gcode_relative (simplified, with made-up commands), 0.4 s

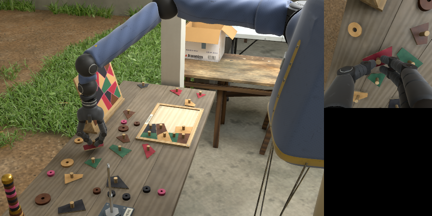R 880 -164 61, 1 -1 -100, -97 -25 0, 8, tips 0 -16 176, 15 15 178, -15 15 178. Base. Camera 358 1130 966, 15 -87 -48, -99 -17 0

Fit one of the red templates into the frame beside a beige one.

G91 G1 X-58.1 Y-44.0 Z18.7 A0.0 B-0.3 C-3.9 S5.9
